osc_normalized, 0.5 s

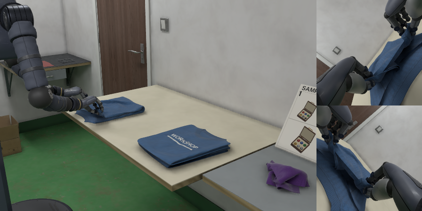R 440 -83 857, 63 2 -77, 72 35 60, 3, tips 15 35 126, 23 53 126, 4 53 128, -13 48 122, -28 49 109. L 438 96 858, 64 3 -77, -73 34 -59, 0, tips 15 -40 125, 22 -53 126, 4 -51 126, -13 -47 122, -27 -48 110. Base. Camera -247 -1760 1489, 51 80 -32, 84 -54 -2

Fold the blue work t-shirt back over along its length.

[-0.037, 0.003, -0.124, 0.002, -0.163, 0.002, 1.00, 0.000, 0.000, 0.000, 0.000, 0.000, 0.000, 0.000, 0.000, 0.000, 0.000, 0.000, 0.000, 0.000, 0.000, 0.000, -0.048, 0.006, -0.128, 0.005, -0.167, -0.002, 1.00, 0.000, 0.000, 0.000, 0.000, 0.000, 0.000, 0.000, 0.000, 0.000, 0.000, 0.000, 0.000, 0.000, 0.000, 0.000, 0.000, 0.000, 0.000]
